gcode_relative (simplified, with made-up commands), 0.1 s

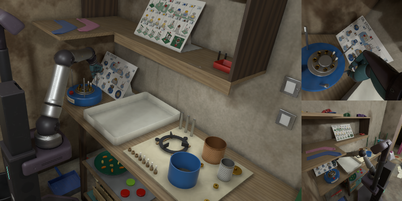R 566 400 216, 0 -1 -100, 82 57 -1, 0, tips 16 36 124, 17 54 126, 6 45 63, -10 43 56, -22 42 51. Base. Camera -363 -1188 1008, 61 64 -46, 75 -65 9

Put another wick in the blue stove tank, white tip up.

G91 G1 X-2.0 Y23.3 Z-3.0 A0.0 B0.1 C1.7 S0.0
